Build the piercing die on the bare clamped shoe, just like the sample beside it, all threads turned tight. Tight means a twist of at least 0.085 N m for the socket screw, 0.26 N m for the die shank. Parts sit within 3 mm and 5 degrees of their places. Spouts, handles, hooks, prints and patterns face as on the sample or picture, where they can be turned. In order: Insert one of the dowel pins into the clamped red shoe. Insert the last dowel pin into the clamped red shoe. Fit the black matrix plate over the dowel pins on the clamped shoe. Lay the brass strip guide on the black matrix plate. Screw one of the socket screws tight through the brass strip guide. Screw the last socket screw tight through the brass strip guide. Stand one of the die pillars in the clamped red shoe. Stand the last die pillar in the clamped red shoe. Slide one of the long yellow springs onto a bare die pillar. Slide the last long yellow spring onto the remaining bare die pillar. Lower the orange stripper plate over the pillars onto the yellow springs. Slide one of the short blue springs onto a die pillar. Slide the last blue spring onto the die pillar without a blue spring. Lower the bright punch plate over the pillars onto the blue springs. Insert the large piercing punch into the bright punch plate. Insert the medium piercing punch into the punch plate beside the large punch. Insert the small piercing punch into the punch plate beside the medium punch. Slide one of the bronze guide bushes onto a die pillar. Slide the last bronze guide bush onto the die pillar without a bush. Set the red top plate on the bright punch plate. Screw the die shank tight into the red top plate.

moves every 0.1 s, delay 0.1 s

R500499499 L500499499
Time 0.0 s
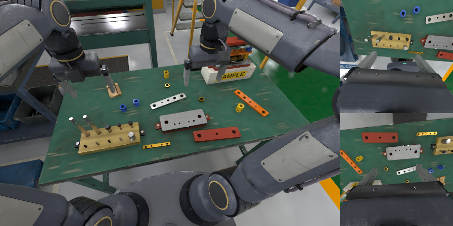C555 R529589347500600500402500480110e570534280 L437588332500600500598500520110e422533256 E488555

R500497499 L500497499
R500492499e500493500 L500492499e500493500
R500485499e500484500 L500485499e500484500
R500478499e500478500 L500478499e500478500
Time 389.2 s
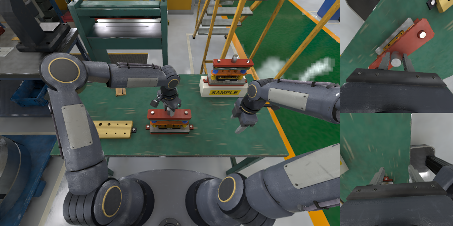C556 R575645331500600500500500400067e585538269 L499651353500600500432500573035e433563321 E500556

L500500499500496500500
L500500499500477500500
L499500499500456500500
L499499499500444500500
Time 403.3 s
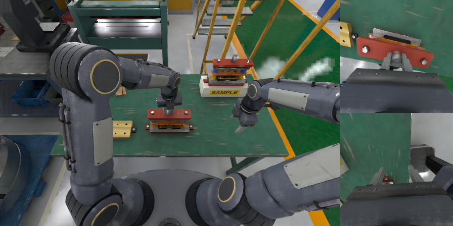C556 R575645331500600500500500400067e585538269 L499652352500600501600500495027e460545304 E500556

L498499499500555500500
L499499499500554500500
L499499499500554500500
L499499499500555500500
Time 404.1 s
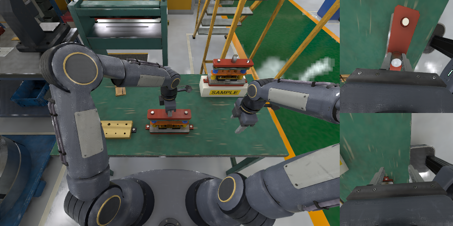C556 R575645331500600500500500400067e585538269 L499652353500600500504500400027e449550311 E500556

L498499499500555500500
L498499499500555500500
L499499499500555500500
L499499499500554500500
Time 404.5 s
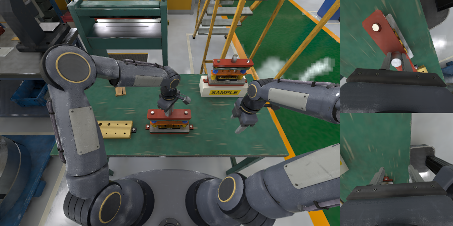C556 R575645331500600500500500400067e585538269 L499652352500600500432500426027e443553314 E500556

L499499499500555500500
L499499499500554500500
L499499499500548500500
L499499499500541500500
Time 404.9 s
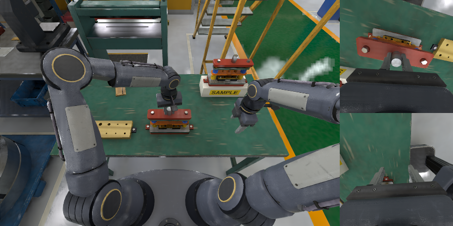C556 R575645331500600500500500400067e585538269 L499652352500600500400500503027e438559318 E500556

L499499499500538500500
L499499499500535500500
L499499499500523500500
hold
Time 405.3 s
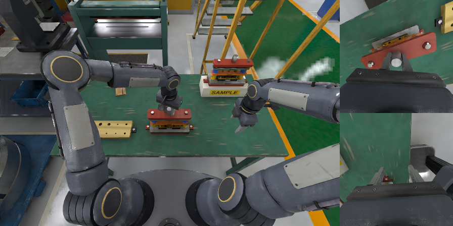C556 R575645331500600500500500400067e585538269 L499652352500600500412500548027e436561320 E500556

hold
hold
L499499499500502500510
L499499499500502500508
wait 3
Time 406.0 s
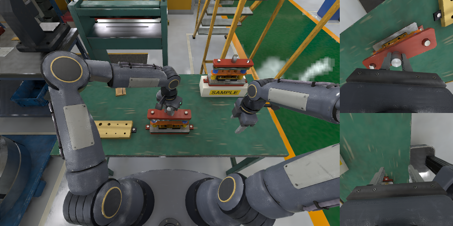C556 R575645331500600500500500400067e585538269 L499652353500600500416500554031e436561320 E500556

hold
L499495498
L499487498
L499476499
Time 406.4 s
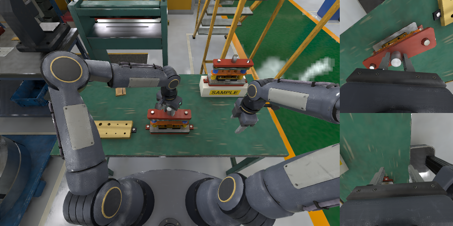C556 R575645331500600500500500400067e585538269 L499652352500600500416500555035e435561320 E500556

L498466499
L495458499500498500500
L490457498500495500500
L479461498500490500500
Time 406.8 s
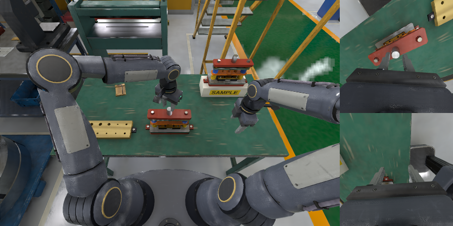C556 R575645331500600500500500400067e585538269 L498637352500600500416500554035e433554313 E500556

L467472497500485500500
L455485497500479500500
L447497497500475500500
L443506496500473500500
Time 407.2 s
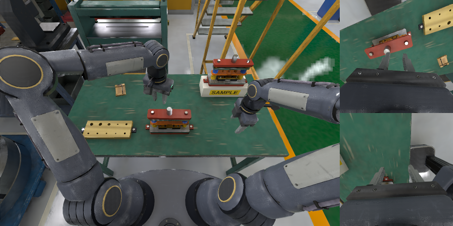C556 R575645331500600500500500400067e585538270 L483627352500600500405500532035e423548302 E500556

L441508496500472500500
L442508496500472500500
L444507496500473500500
L453506496500478501500
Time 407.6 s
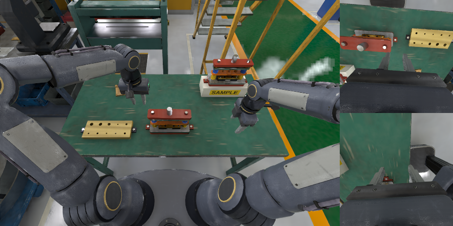C556 R575644331500600500500500400067e585538270 L460630351501600500400501493035e415544290 E500556

L464504497500483501500
L480502498500491500500
L492501499500496500500
hold
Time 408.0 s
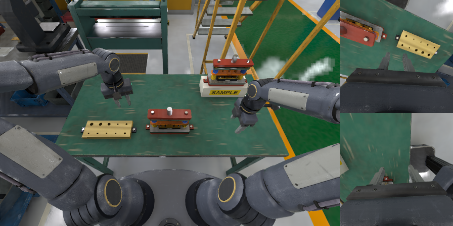C556 R575644331500600500500500400067e586538270 L447632350500600500404501472035e414543285 E500556

hold
L500499499
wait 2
L501499499
hold
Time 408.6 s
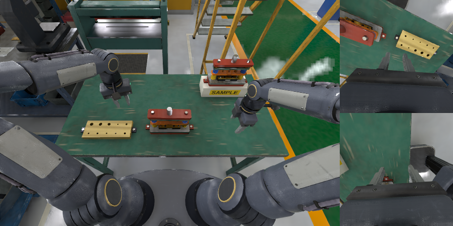C556 R575644331500600500500500400067e585538270 L447632350500600500404500472035e414543285 E500556

hold
hold
hold
hold
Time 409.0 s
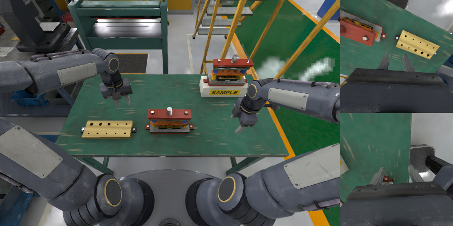C556 R575644331500600500500500400067e585538270 L447632350500600500404500472035e414543286 E500556

hold
hold
hold
hold
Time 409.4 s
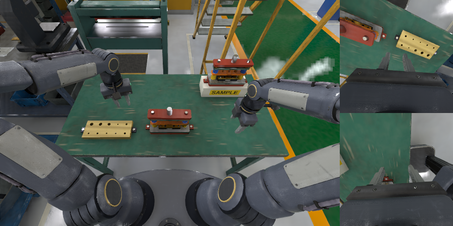C556 R575644331500600500500500400067e585538270 L447632350500600500404500472035e414543286 E500556

done
